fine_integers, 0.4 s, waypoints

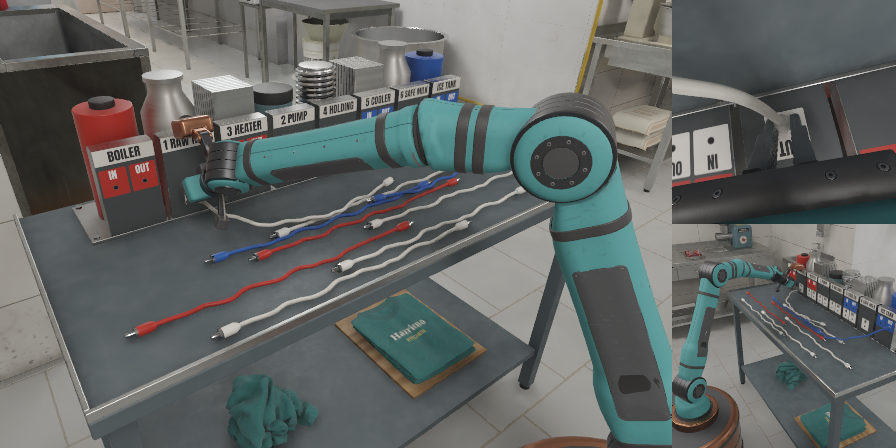R 716 701 60, 74 31 -60, -39 92 0, 16. Camera -295 644 568, 84 -21 -51, -23 -97 2
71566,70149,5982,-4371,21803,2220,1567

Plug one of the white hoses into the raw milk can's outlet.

72702,70587,5914,-4325,21543,2295,0
